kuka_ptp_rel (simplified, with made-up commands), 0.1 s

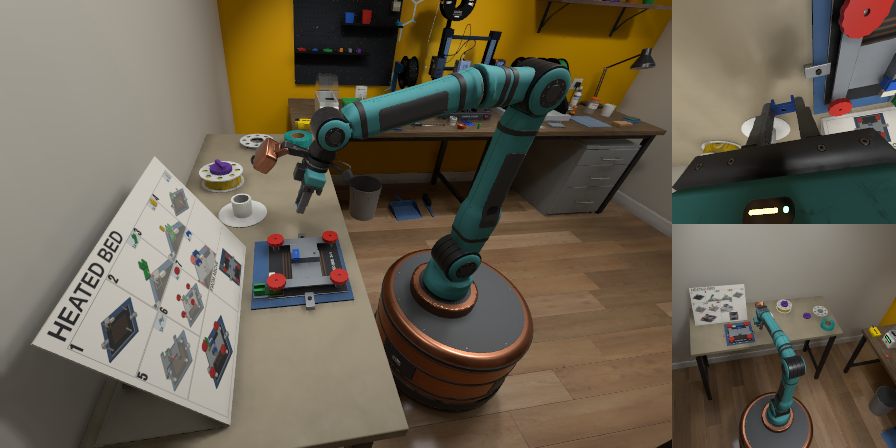R joints -23 -8 112 -3 57 6, 594 216 81, 31 8 -95, -31 95 -2, 30. Camera 424 906 563, 8 -79 -61, -99 -14 6

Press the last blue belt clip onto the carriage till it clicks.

PTP_REL {A1 -3.10, A2 0.19, A3 -0.41, A4 -0.91, A5 0.38, A6 3.53}
GRIP(20.2)
